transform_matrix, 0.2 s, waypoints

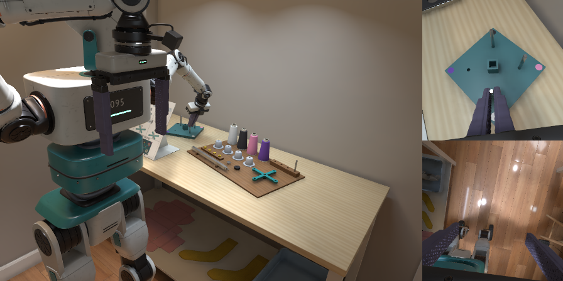R 410 -162 458, 0 0 -100, 0 -100 0, 128. L -204 791 77, -46 15 -87, 32 95 -1, 7. Base. Camera 848 -547 701, -51 76 -39, 81 58 6
right matrix: 1.000 -0.002 0.001 0.410 -0.002 -1.000 0.001 -0.162 0.001 -0.001 -1.000 0.458; gripper: 0.128
left matrix: -0.827 0.324 -0.460 -0.204 0.286 0.946 0.152 0.791 0.485 -0.006 -0.875 0.077; gripper: 0.007
base: 0.000 0.000 0.000

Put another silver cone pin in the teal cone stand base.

left matrix: -0.828 0.324 -0.457 -0.203 0.287 0.946 0.151 0.791 0.481 -0.006 -0.876 0.075; gripper: 0.000
